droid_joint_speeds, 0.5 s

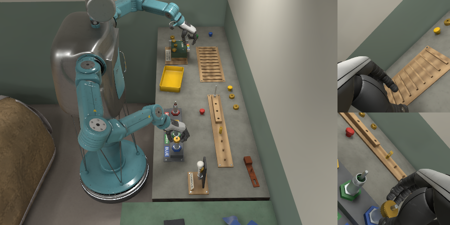R joints 91 82 -109 131 39 -49 60, 416 -320 94, -1 -1 -100, 99 14 -1, 32, tips 15 23 125, 24 70 125, 6 71 126. L joints 59 72 -53 114 56 -66 41, 508 360 170, 0 0 -100, -100 0 0, 16, tips 15 -25 125, 15 -69 126, 6 -43 74. Torso joints 305. Base. Camera 384 -1195 1139, 0 71 -71, 100 -1 -1

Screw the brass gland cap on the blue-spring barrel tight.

[0.13, -0.02, -0.04, -0.48, 1.80, 0.38, -2.67, 0.67, 0.000, 0.000, 0.000, 0.000, 0.000, 0.000, 0.000, 0.000, 0.000, 0.00, 0.00, 0.00, 0.00, 0.00, 0.00, 0.00, 0.83, 0.000, 0.000, 0.000, 0.000, 0.000, 0.000, 0.000, 0.000, 0.000, 0.000, 0.000, 0.000, 0.000]
